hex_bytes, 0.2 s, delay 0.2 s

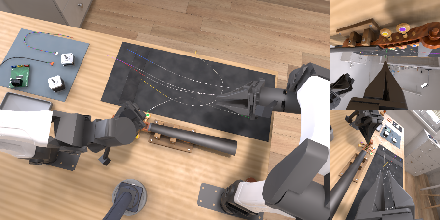R 142 553 218, -86 42 28, -7 -65 76, 16. L -77 662 187, 56 63 53, -66 -4 75, 0. Camera 758, 0 94 33, 100 0 0

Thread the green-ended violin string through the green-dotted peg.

800800800800800800CAE8017FB8018027FE7F4FFF
